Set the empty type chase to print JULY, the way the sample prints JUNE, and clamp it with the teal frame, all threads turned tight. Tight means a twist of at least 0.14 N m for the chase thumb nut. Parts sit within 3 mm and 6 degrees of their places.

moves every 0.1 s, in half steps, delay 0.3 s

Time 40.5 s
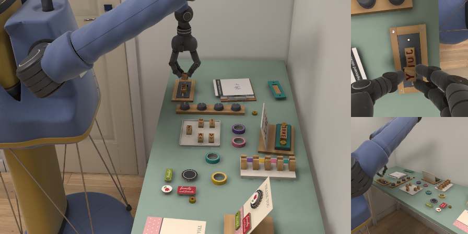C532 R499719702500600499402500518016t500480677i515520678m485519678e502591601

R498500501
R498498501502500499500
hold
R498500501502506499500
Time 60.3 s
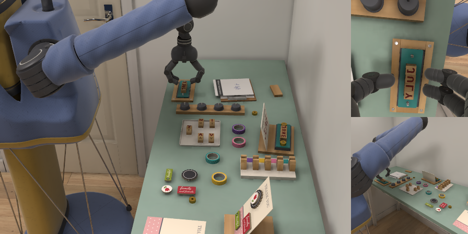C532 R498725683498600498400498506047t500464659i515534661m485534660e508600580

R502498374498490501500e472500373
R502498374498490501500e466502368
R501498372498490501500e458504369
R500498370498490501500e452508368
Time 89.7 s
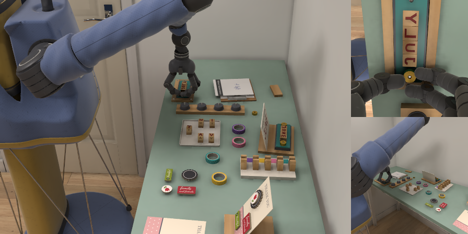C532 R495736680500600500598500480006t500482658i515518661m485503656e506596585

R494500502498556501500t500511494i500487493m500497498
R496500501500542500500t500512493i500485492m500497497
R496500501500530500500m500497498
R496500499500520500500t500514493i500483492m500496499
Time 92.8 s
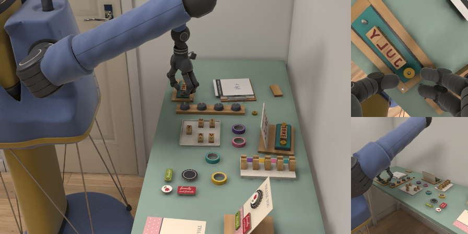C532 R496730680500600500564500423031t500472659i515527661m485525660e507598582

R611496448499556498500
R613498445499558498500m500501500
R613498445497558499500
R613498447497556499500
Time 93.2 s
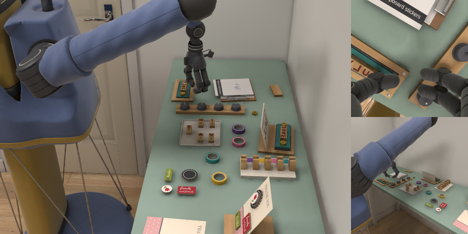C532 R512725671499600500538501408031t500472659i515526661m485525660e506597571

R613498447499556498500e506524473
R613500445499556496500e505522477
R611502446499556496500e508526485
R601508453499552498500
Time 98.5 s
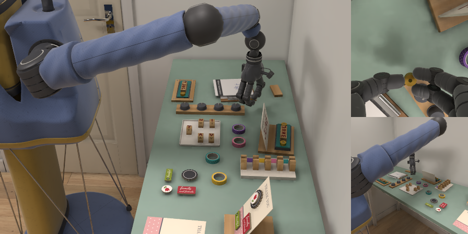C532 R561726651500600500429500430011t500481658i515514660m485514660e509607561

R415496582501548502500e504492553
R416498579500548500500
R418496579500548500500e511516553
R416496579501548502500e498488566
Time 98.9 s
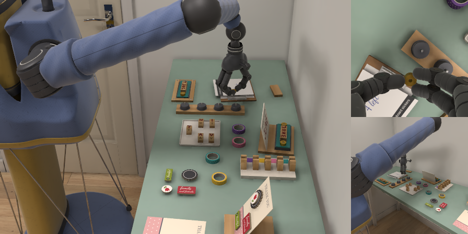C532 R544724667500600500409500459011t500481658i515514660m485514660e509604571

R414496580501548502500e495486571
R415496582500548500500e501502569
R417498581500548500500e506520565
R416496579501548502500e503516568
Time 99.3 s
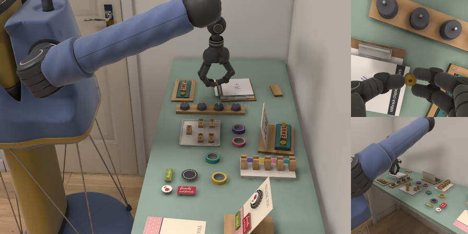C532 R527724684500600500400500493011t500481658i515514660m485514660e509602585

R421496574501546502500e488488573
R428496569500542500500e485482570
R444498554500532500500e490498556
R463498537501520502500
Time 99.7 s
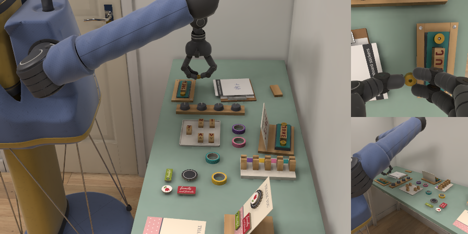C532 R509724701500600500404500527011t500481658i515514660m485514660e508603600

R483500518501512502500
R492498507
hold
hold
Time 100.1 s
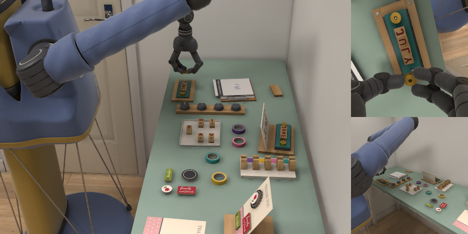C532 R500724711500600499411500546011t500481658i515514660m485514660e507602608

hold
R500514500502500499500
R502532499
R502538499
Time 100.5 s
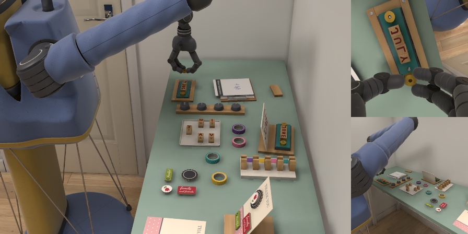C532 R499723711499600500412500548011t500481658i515514660m485514660e507602609

R500534500499500498500
R498524501
R496514501
R498506501
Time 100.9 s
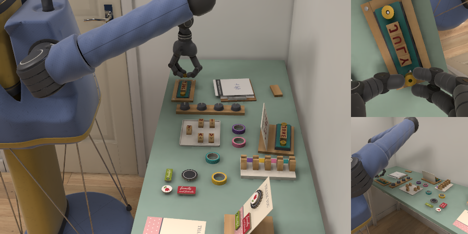C532 R499731711500600500412500548011t500481658i515514660m485514660e509607609

hold
hold
hold
hold
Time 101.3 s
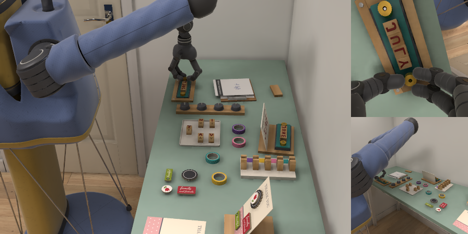C532 R499733711500600500412500548011t500481658i515514660m485514660e509609610

R498502501
R498506501
R498508501
R498508501
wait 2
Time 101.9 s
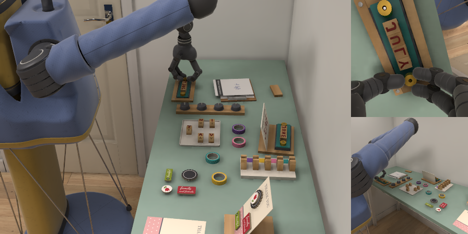C532 R499734711500600500412500548011t500481658i515514660m485514660e510609610

Rt500502500i500497499
Rt500501500i500499500m500499500
Rt500499500i500501500m500501500
Rt500498500i500502500m500502500
Rt500496500i500504500m500504500
R498500501t500495500i500505500m500505500
Rt500493500i500510500m500510500
Rt500496500
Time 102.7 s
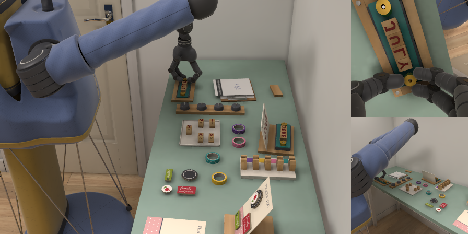C532 R499735711500600500412500548014t500479659i515516660m485515660e510610610

hold
Ri500502500
hold
hold
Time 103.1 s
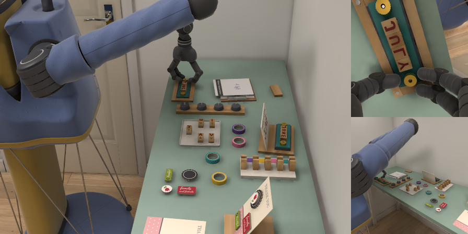C532 R499735711500600500412500548029t500473659i515525660m485524660e510610610

R497498505500496500500
R490500520500482500500e494494521
R483500533500468500500e488490535
R481498519500464500500e492488519
R482498491500470500500t500501499
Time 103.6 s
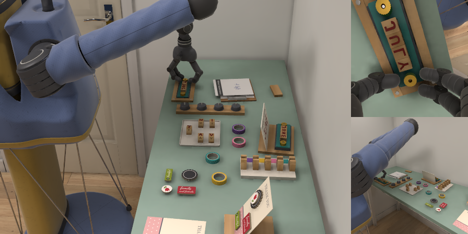C532 R499735711500600500412500547031t500473659i515526660m485526660e510610610

R482498470500484500500
R487498466500494500500
R523498486t500505498
R561498512t500506498
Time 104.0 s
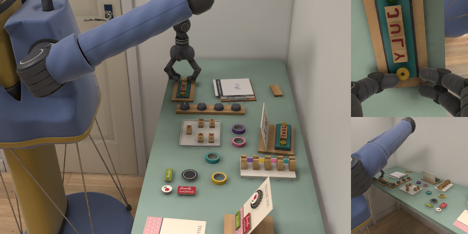C532 R496735714500600500403500526032t500471660i515526660m485526660e508607614

R549498528
R513500534t500501500
R522500535t500499500i500493498e495502529
R534500529i500492498e495502525
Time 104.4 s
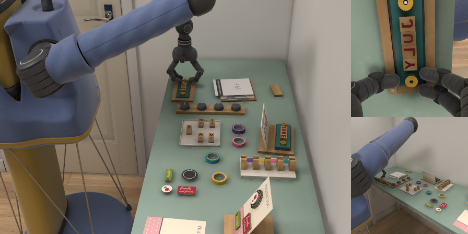C532 R503735712500600500403500523032t500474658i515530661m485526660e509608612

R487498506i500491497e498500507
R424498484i500490497e501498491
R424496472e502496480
R466496471i500499500
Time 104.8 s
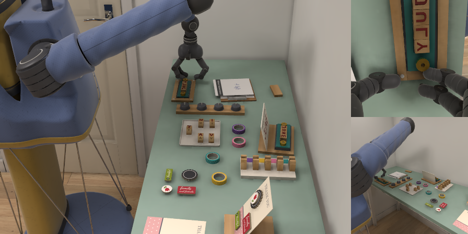C532 R506736718500600500403500523032t500473658i515531662m485526660e508608617

R486498469i500503501
R490500468t500504499
R523500486t500505499
R560500510t500507498
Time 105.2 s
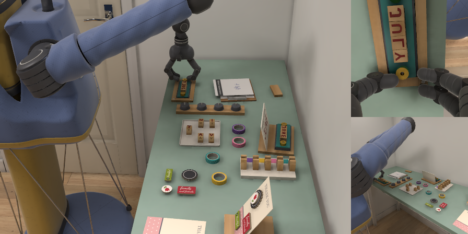C532 R496735714501600500403501523032t500470659i515522659m485526660e508607614

R549498528t500503499
R513500534t500501500
R522500537t500499501e495502531
R535500531i500492498e495502525
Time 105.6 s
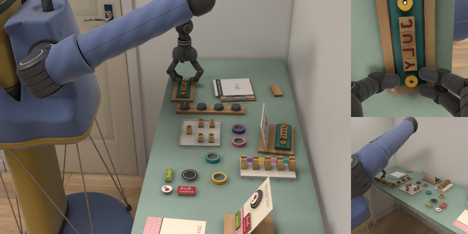C532 R503735712500600500403500523031t500474658i515529661m485526660e509608612

R488498508t500499500i500491497e498500507
R424498484i500490497e501498491
R426496471i500495498
R463496470i500499500
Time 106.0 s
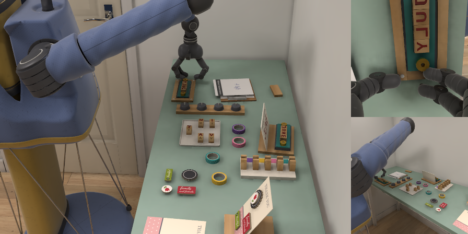C532 R507736719500600500403500524031t500474659i515529661m485526660e508608617

R486498469i500503501
R488500468
R523500486t500505498
R560500510t500506498
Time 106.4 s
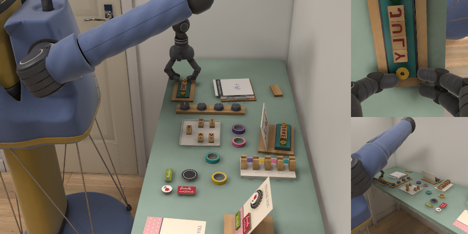C532 R496735713501600500403501523032t500469660i515522659m485526660e508607613

R548500527
R513500534t500501500e495502529
R522500537t500499501e493502532
R538498532i500493498e495504525
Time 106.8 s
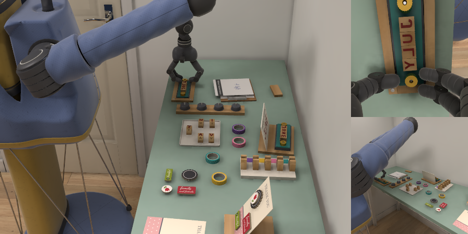C532 R503735712500600500403500523031t500474658i515529661m485526660e509608612

R488498508i500491497e500502506
R424498484i500490497e501498491
R424496472e503498482
R463496470i500499500e505498475
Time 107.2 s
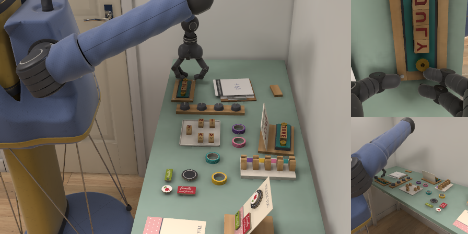C532 R507736718500600500403500523033t500473659i515531662m485526660e508608617

R486498469i500502501
R490500468t500504498i500503501
R525500486t500506497i500503501
R561500512t500507497
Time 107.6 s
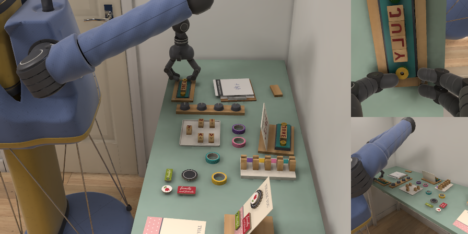C532 R496735713501600500403501523033t500469660i515522659m485526660e508607613

R547500529t500503499
R515500535t500500501
R522500537i500494499
R535500531t500499501i500492498e495502525
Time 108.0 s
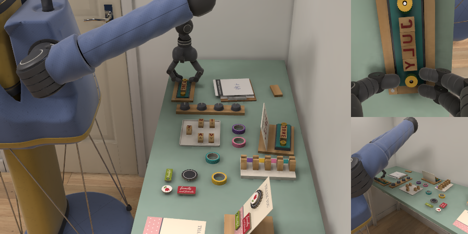C532 R502735712500600500403500523031t500474658i515529661m485526660e509608612

R485498507t500499500i500491497e496494508
R424498484i500491497
R424496472i500495498
R467496470i500499500
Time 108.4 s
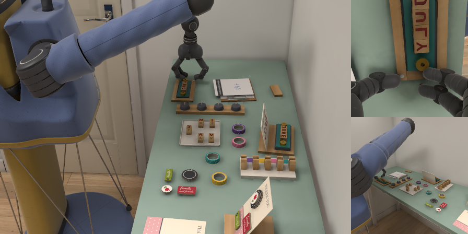C532 R506736718500600500403500523032t500474659i515531662m485526660e508609617

R495498472i500502501
R497500476t500504498i500503501
R495500485i500503501
Rt500504498
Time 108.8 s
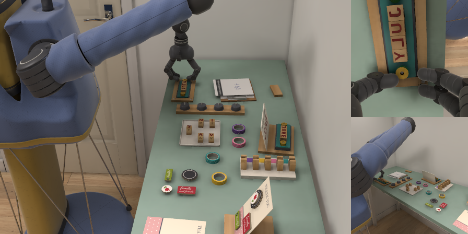C532 R496735714501600500403501523032t500470660i515522659m485526660e508607613

R496498499t500505499
hold
Rt500505499
Rt500505498
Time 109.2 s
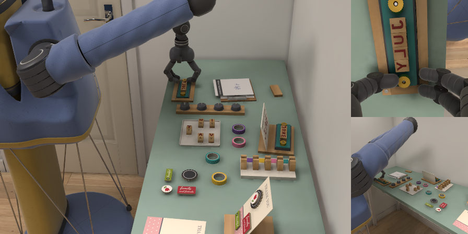C532 R496736711500600500403500523032t500471659i515525660m485526660e509607611

R518498505t500506498
R549498509
R550500518t500503499
R517500526t500498501
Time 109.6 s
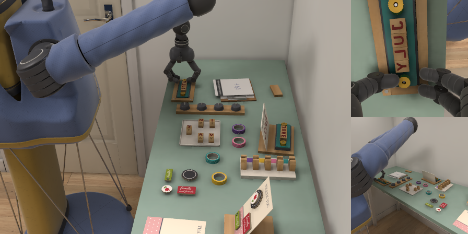C532 R496735711500600500403500523031t500472659i515525660m485526660e509608611

R513500534t500497501i500495499e495502529
R537500537t500497501i500492498e495502529
R512498519i500491498e497502516
R443498493i500490497e501500496
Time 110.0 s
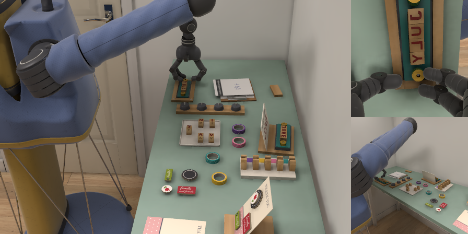C532 R503735715500600500403500523030t500476658i515531661m485526660e508608615

R417498476i500494498e502498487
R449496470i500498499e503496478
R482496470i500502501
R485500465i500503501
